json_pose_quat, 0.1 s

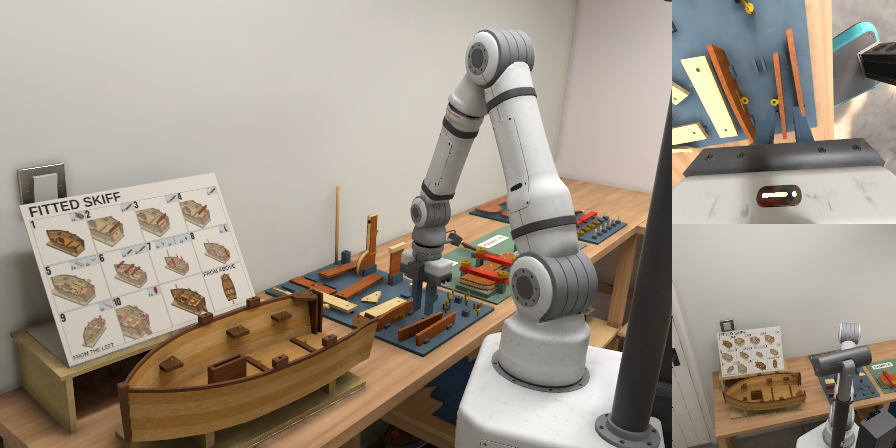R 328 -249 76, 0 0 -100, -90 44 0, 24. Camera 46 1097 698, 33 -89 -30, -93 -36 4
{"arm": {"position": [0.328, -0.249, 0.076], "rotation": [0.000, -0.527, 0.850, 0.000], "gripper": 0.024}}

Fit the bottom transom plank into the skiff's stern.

{"arm": {"position": [0.330, -0.254, 0.054], "rotation": [0.003, -0.530, 0.848, 0.000]}}
